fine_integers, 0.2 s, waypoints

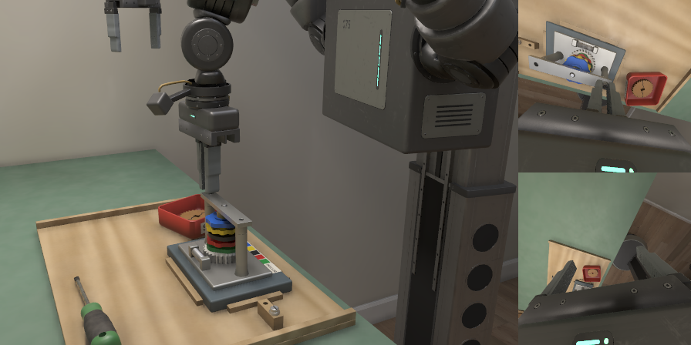R 529 -240 1168, 0 0 -100, -71 -70 0, 110. L 455 159 984, 1 0 -100, 28 -96 0, 10. Camera 589 906 1239, -26 -92 -30, -96 27 0
52943,-24040,116846,-28943,12112,20,11000,45526,15938,98447,31087,4440,82,970

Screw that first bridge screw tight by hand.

52967,-24011,116849,-28945,12114,19,11000,45548,15924,98448,31310,2418,84,2470
